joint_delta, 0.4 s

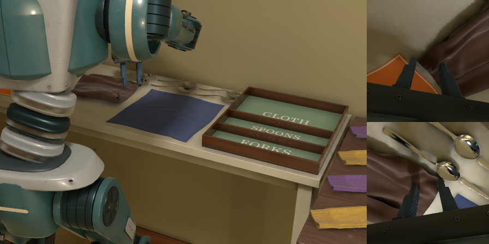R joints 66 7 -76 55 64 -85 16, 554 -47 23, 0 -1 -100, 50 -86 1, 35. L joints 68 17 -78 52 70 -82 -26, 586 152 27, -1 0 -100, -87 -50 0, 41. Torso joints 378. Base. Camera -992 -493 719, 87 16 -46, 18 -98 1

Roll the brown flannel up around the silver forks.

R492494498485495512494500 L490493499483495514493500 B500500500
